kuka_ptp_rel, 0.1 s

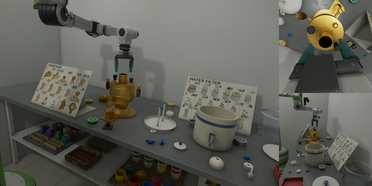R joints -17 85 95 115 -83 -87 35, 619 -249 289, 0 0 -100, -72 69 0, 83. Torso joints 507. Base. Camera -313 -831 469, 86 42 -28, 46 -88 9

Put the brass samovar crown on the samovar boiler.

PTP_REL {A1 0.02, A2 -0.72, A3 1.06, A4 -0.27, A5 1.09, A6 0.69, A7 0.07}
SET_torso({t1 1.8})
